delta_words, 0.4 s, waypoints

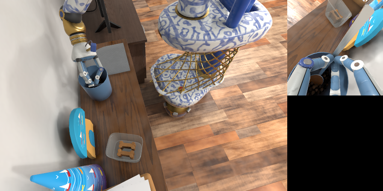R -219 500 362, 22 67 -71, -94 -5 -34, 0, tips 0 -12 145, 4 4 146, -6 4 146. Camera 633, -3 86 51, 100 4 0

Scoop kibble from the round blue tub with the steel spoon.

R right 0 tipaway 0 open 37t500526482i468479466m533481467
